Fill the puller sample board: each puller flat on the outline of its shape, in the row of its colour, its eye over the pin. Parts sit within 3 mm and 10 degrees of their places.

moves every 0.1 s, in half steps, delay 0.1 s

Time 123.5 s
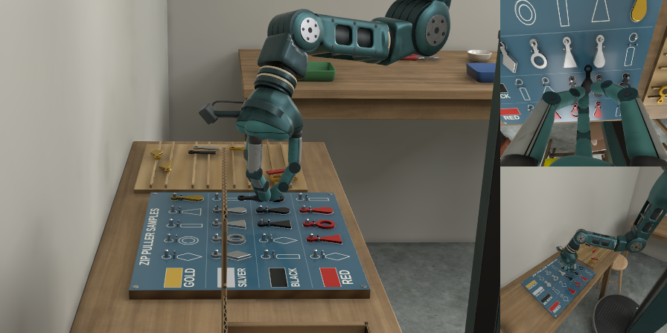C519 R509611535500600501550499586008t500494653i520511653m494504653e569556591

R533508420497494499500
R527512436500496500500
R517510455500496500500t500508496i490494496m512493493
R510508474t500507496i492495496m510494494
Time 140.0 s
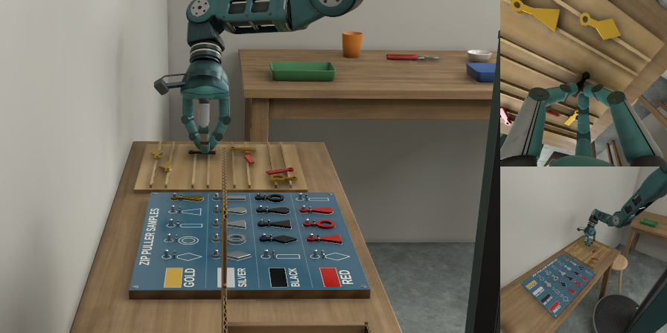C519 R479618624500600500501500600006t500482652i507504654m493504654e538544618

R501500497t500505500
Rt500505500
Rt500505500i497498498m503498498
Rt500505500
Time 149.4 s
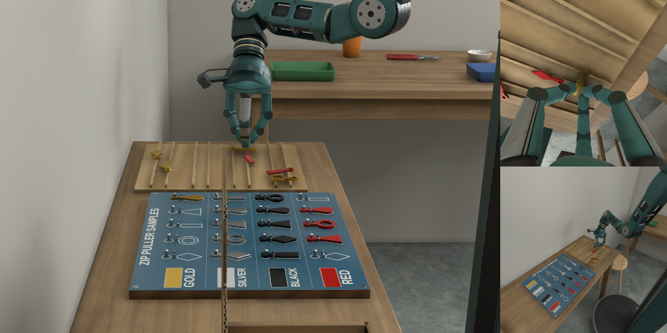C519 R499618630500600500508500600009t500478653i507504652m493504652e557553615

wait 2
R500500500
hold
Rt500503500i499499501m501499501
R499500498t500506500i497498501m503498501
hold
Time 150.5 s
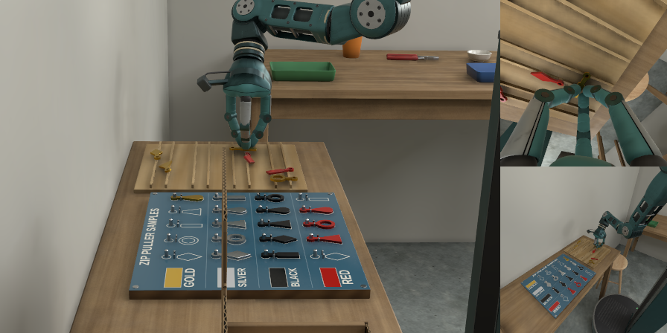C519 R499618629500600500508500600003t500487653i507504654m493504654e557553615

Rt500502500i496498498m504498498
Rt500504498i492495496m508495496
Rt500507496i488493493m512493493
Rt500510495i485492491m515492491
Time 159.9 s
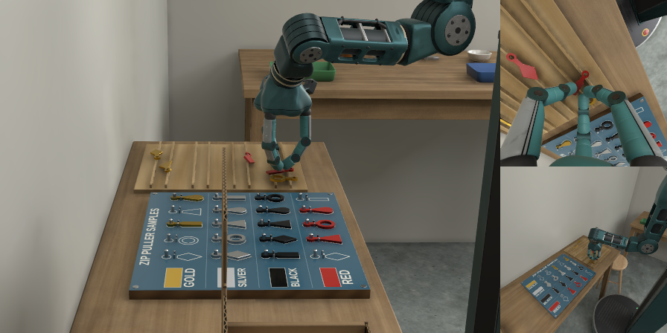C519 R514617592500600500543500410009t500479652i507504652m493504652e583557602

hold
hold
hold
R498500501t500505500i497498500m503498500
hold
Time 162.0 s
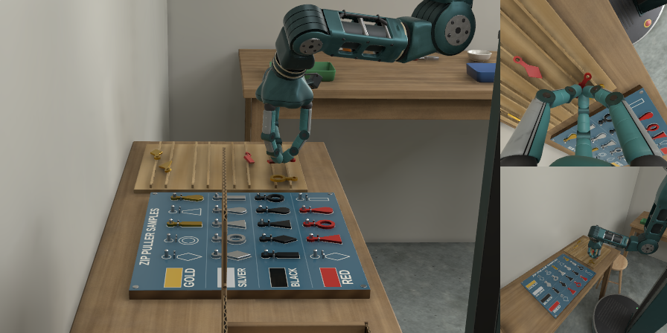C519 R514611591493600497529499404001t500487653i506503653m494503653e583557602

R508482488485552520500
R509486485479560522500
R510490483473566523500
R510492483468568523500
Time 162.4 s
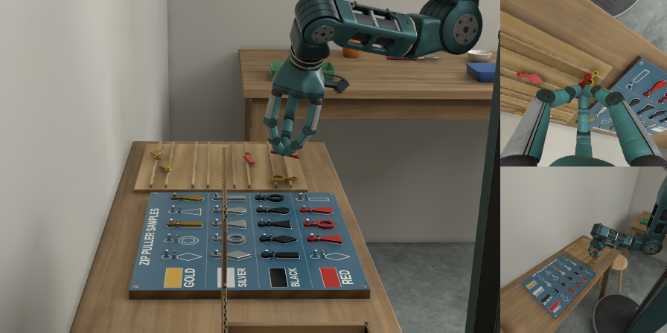C519 R516608588474596490487486402001t500487653i506503653m494503653e587557604

R508494483464570518500
R509494481461570515500
R509494481459572511500
R508492479459570505500
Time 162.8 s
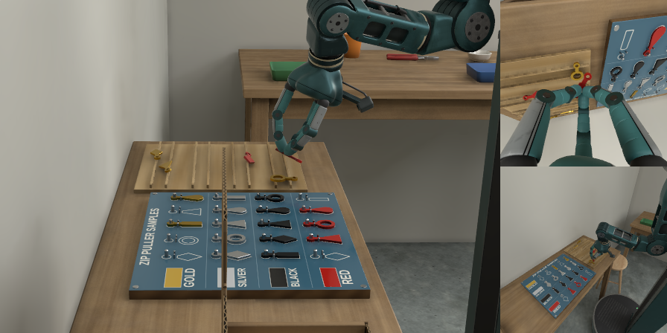C519 R517606584455588482444457429001t500487653i506503653m494503653e593556606

R510494478458570499500
R509498476457570492500
R509500476459570487500
R509502476463570481500
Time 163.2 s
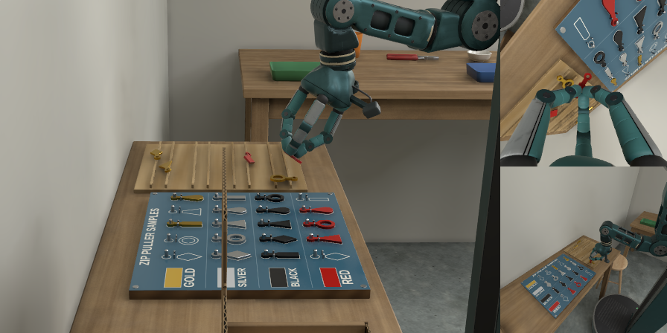C519 R519606578450584482416447489001t500487653i506503653m494503653e596556606

R509504476465570474500
R507506477467570471500
R507506477472570466500
R508508479478572464500
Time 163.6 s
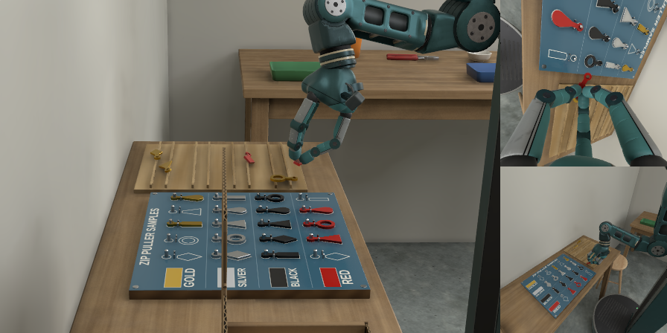C519 R521607573459590486414467539001t500487653i506503653m494503653e593556604

R508510479482572464500
R508510479485572465500
R511508480489572465500
R510508483494570467500
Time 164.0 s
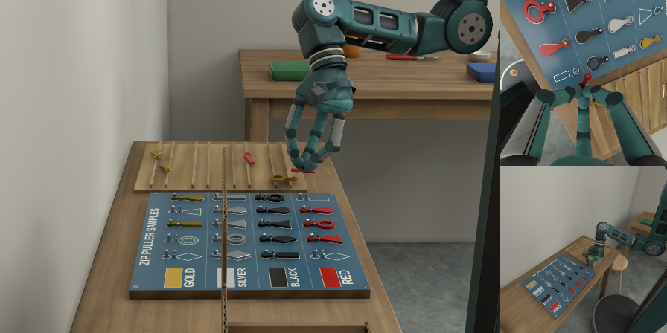C519 R524609569478597493443493582001t500487653i506503653m494503653e590557604

R510510483499566472500
R510510483500560476500
R511512486500550480500
R510512489501538487500
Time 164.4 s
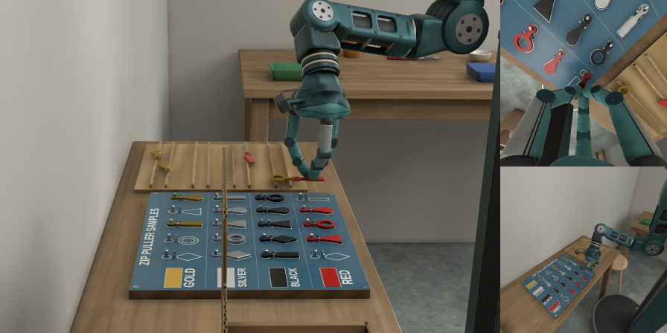C519 R526611566495600498483501599001t500487653i506503653m494503653e589557604

R508512494502526490500
R505510498502514495500
R502506499500506500500
hold
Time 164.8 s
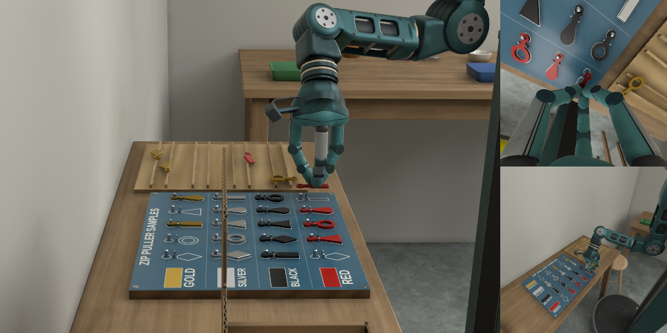C519 R528614565500600500496500600001t500487653i506503653m494503653e589557604

hold
R500500500500500500500
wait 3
R500506500
R501514502500498500500
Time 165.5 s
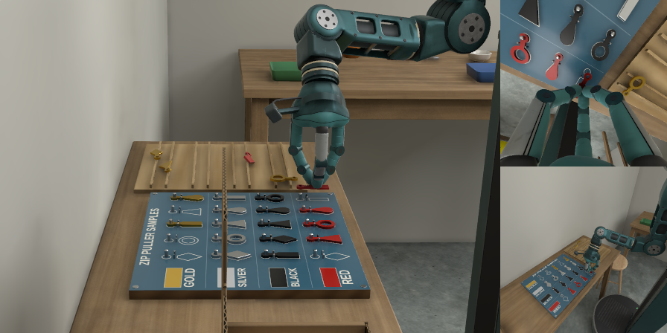C519 R528614565499600500496500600001t500487653i506503653m494503653e590557604

R503520501
R500520500
R500514500
R500510500
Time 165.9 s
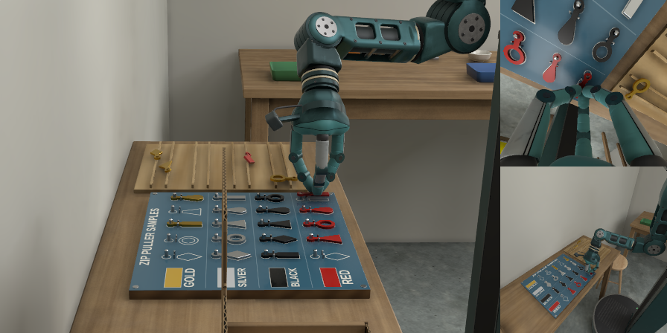C519 R528618565499600500495500600001t500487653i506503653m494503653e589557604

hold
hold
hold
Rt500497499i501501499m499500499
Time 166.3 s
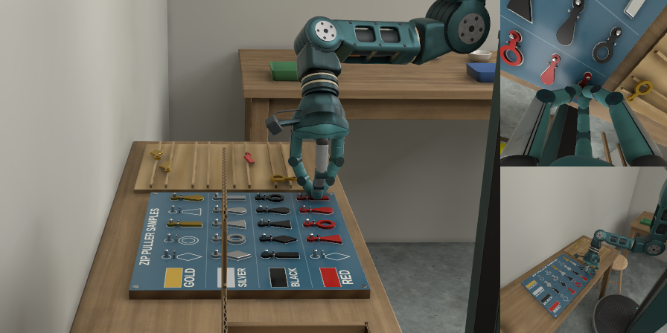C519 R528619565499600500496500600001t500487653i506503653m494503653e589557604

hold
Ri500500499
Rt500495501i498499499m502499499
Rt500497501m502499499
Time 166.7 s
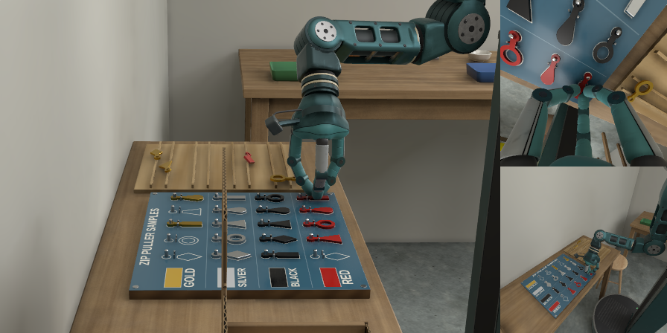C519 R528619565499600500495500600006t500484652i507504652m493504652e589557604

Ri498499499
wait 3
R500492500
R497482503
R491472519501500502500
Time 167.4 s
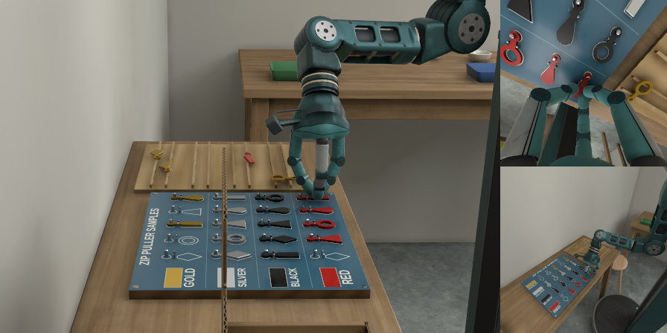C519 R528618565499600500495500600007t500482653i507504652m493504652e590557604

R481464541501500506500
R473464562500498511500
R466466576499498513500
R460468588499498518500
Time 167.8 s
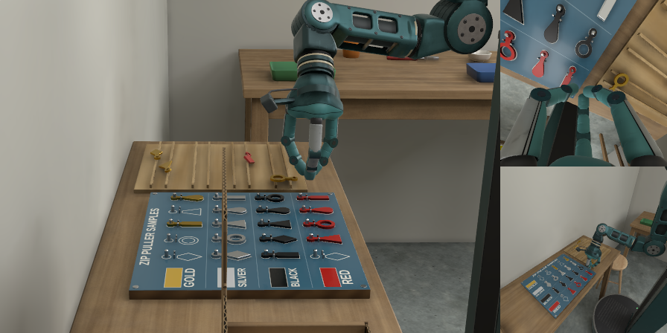C519 R523610575494600499495500600007t500482653i507504652m493504652e591557602

R457472595502498523500
R455480601502500525500
R455484601501500528500
R456492598502498530500
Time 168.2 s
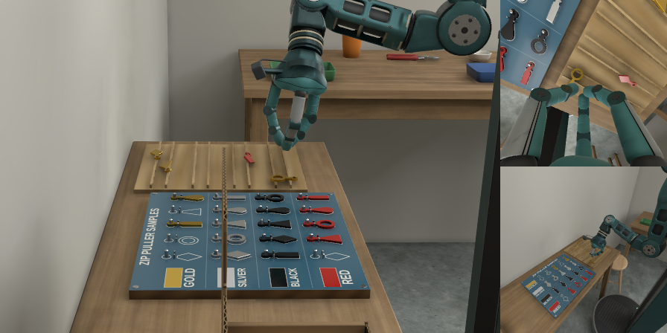C519 R513605596477597499494500600007t500482653i507504652m493504652e589557599

R458502593502498530500
R464516581501498528500
R470528566500500526500
R481544546501500522500
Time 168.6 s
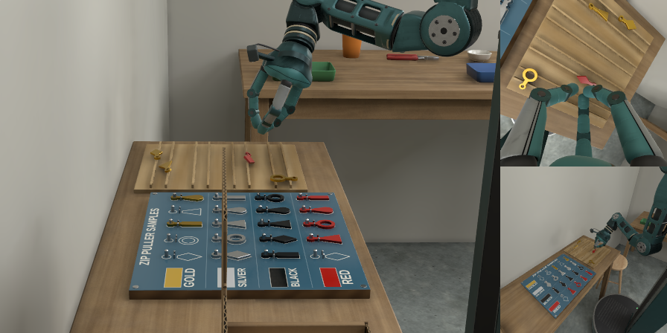C519 R504606615456590498493499600007t500482653i507504652m493504652e584557599

R488550527503500516500
R495532513502500510500
hold
R500500500
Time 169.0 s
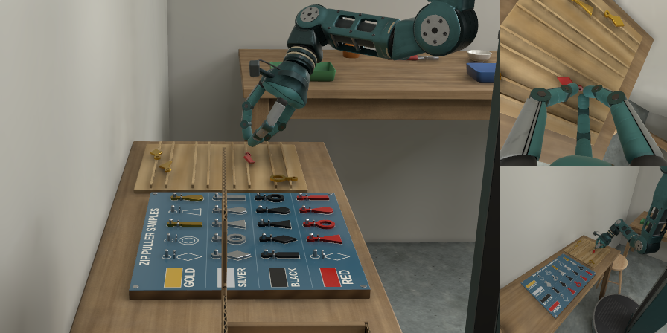C519 R502614620447585498493498600007t500482653i507504652m493504652e584557599

hold
Rt500489500
Rt500482501
Rt500479502
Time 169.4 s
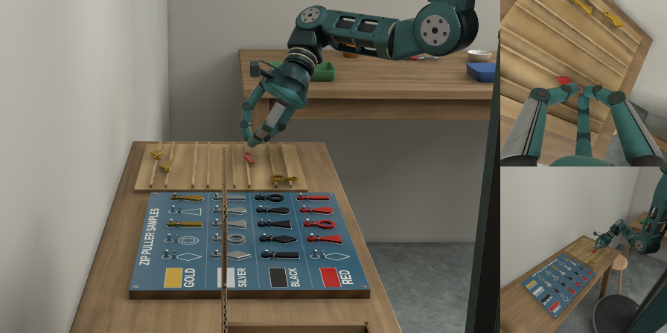C519 R502614620447585498493497600013t500472653i507504652m493504652e584557599

Rt500477501
Rt500478499
hold
hold
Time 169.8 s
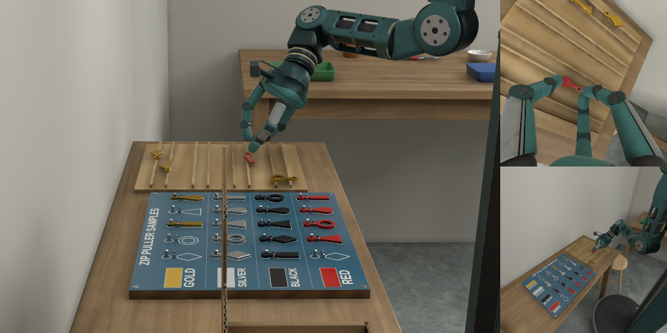C519 R502614620447585498493497600030t500447654i507504652m493504652e584557599

hold
hold
Rt500499500
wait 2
R499508503
R499516503499502498500
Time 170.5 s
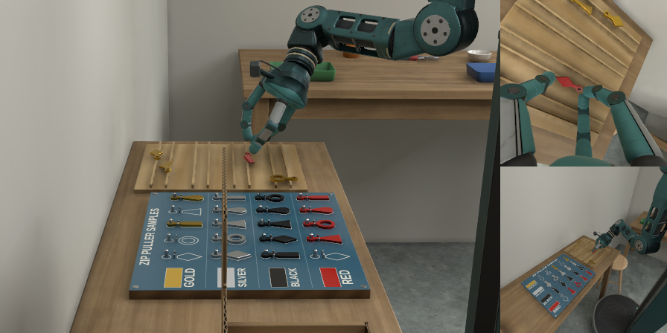C519 R502614620447585498493497600033t500442653i507504652m493504652e583557600

R499520503
R500520500
R500516500
R500510500
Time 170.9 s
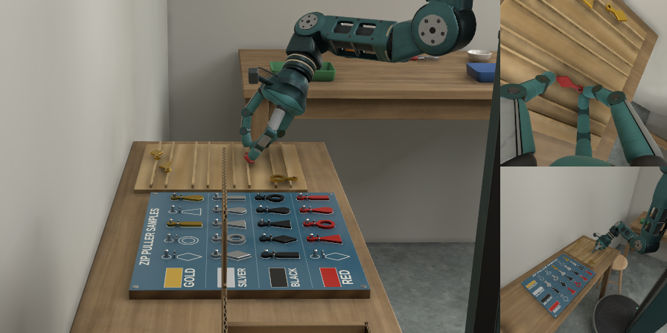C519 R502618620448585498494498600033t500442653i507504652m493504652e583557600

hold
hold
hold
R501500497t500505500i497498500m503498500
R501500493
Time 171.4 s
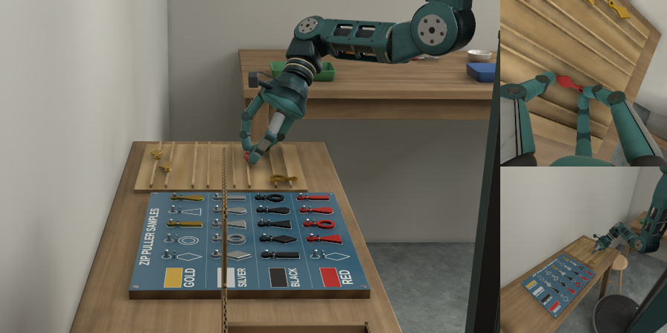C519 R502619620448585499494498600032t500443653i507504653m493504653e583557600

R500500491t500505500
R501500493t500504500
Rt500505500
Rt500505500
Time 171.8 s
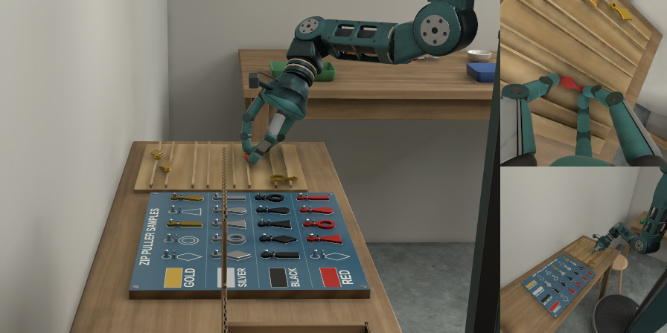C519 R502619619448585499494498600028t500450653i507504654m493504654e584557600

Rt500505500
Rt500505500
Rt500505500
Rt500505500
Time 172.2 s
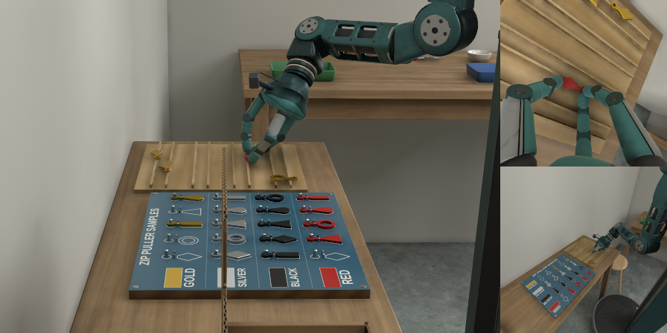C519 R502619619448585499494498600024t500455653i507504654m493504654e583557600

Rt500502499i496498498m503498498
Rt500505499i492495496m508496496
Rt500508498i488493493m512493493
Rt500510498i486492491m514492491
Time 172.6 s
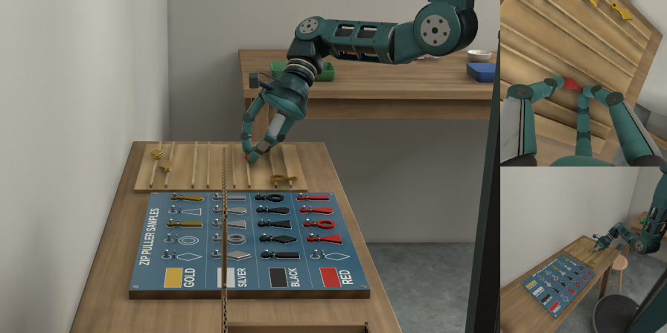C519 R502619619448585499494498600023t500456653i507504654m493504654e583557600

R499496498
R499488498
R500484500
R500482500
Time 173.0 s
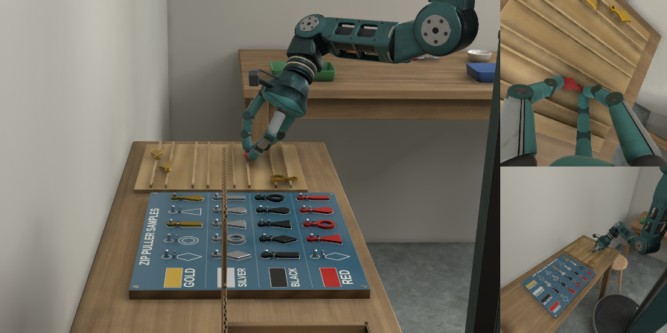C519 R502617619448585499494498600023t500456653i507504654m493504654e584557599

R500484500
R500488500
R500494500
hold
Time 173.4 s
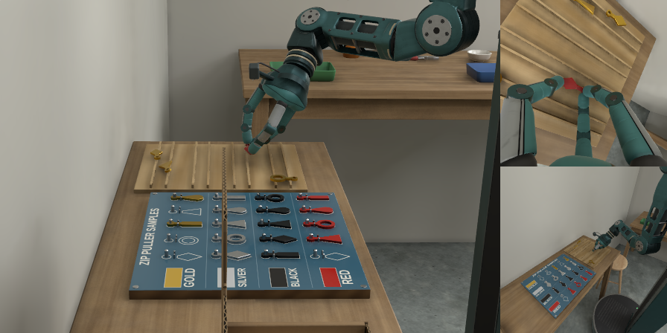C519 R502614619448585499494498600023t500456653i507504654m493504654e584557599

hold
R504474479503494492500
R508450453507488482500
R511454430510480478500
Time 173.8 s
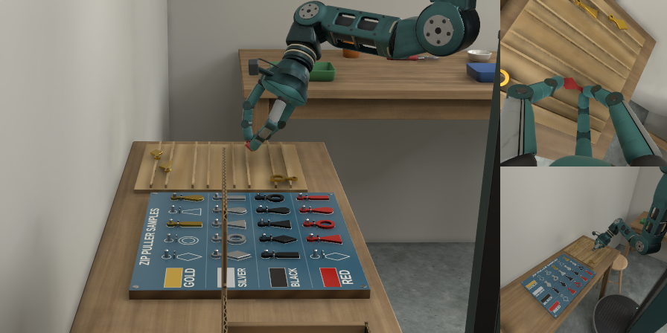C519 R503609614454589499489496599023t500456653i507504654m493504654e585557599

R513474416510474478500
R515490404511470480500
R517502394512464482500
R520510386512458482500
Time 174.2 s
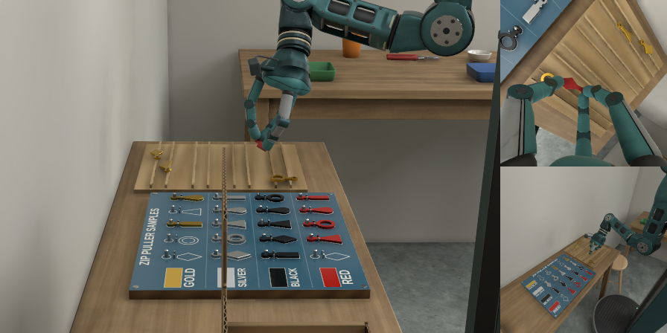C519 R507606590470595499463489592023t500456653i507504654m493504654e584557601

R520512382510456483500
R520512377508452483500
R522508375507448486500
R522506375505448487500
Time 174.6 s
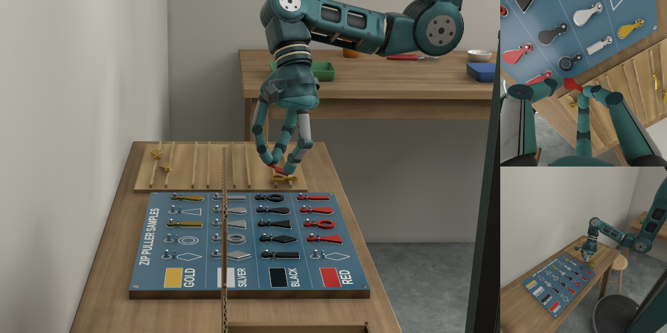C519 R511608567480598498435488575023t500456653i507504654m493504654e575557600

R522504375505448487500
R522504377504448489500
R523504378500448491500
R523502383499450494500
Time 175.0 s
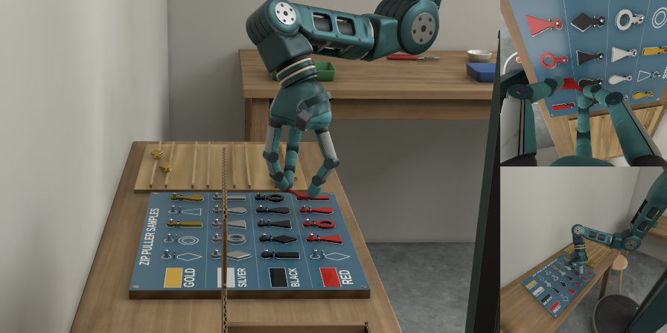C519 R517609541489599496411491545023t500456653i507504654m493504654e562554588

R521500388499452494500
R519502400499456494500
R519504409498460495500
R518508422497466497500
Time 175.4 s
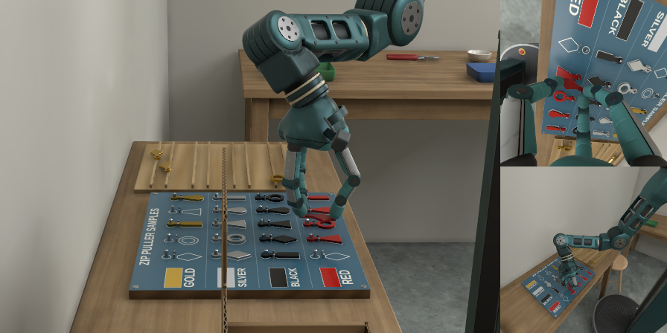C519 R521610518494600494401495513023t500456653i507504654m493504654e553547572

R515512439497472499500
R510514458497480499500
R507514475497490499500
R502510490497496499500
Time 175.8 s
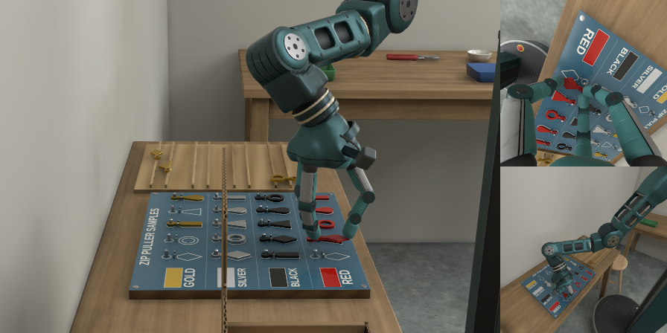C519 R524613508496600492400496498023t500456653i507504654m493504654e549541563

hold
R498500501498500501500
hold
hold
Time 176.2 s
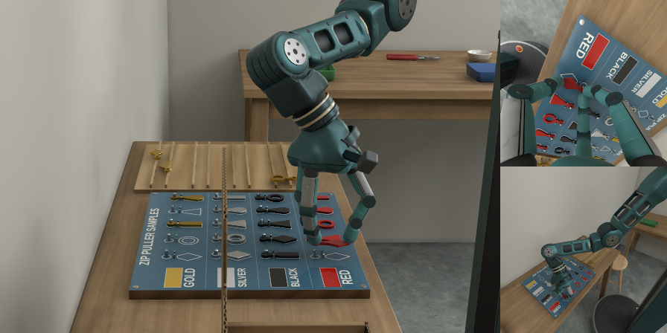C519 R524614508496599491400496497023t500456653i507504654m493504654e549541562

R500504500
R500510500
R500514500
R500516500
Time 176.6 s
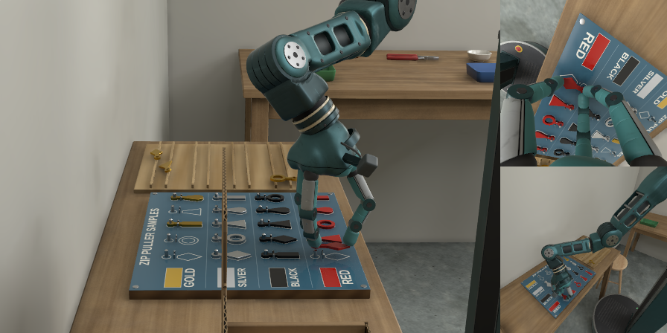C519 R524616508496600491400496497023t500456653i507504654m493504654e549540562

R500512500
R500508500
R500504500
hold
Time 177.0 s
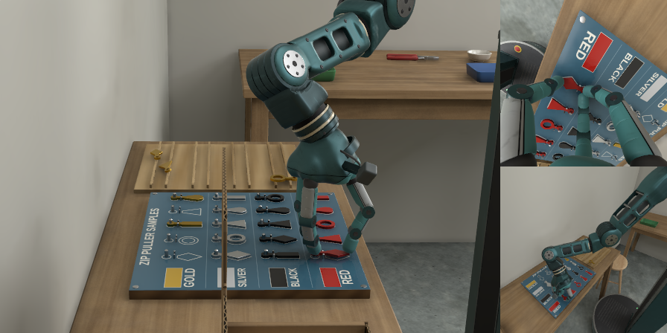C519 R524617508496599491400495497023t500456653i507504654m493504654e548540561

hold
Rt500492500i501501500m499500500
Rt500491500
Rt500490500
Rt500497500
